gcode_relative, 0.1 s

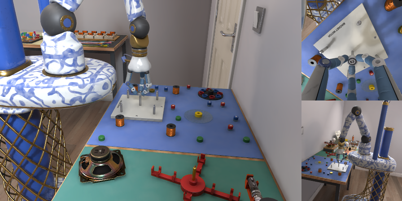R 314 99 80, 0 -1 -100, 91 42 -1, 22, tips 0 -18 146, 18 10 146, -16 10 146. Base. Camera 458 -787 471, -10 89 -44, 99 12 1

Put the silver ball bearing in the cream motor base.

G91 G1 X0.2 Y0.0 Z-2.0 A0.0 B0.0 C0.0 S7.2
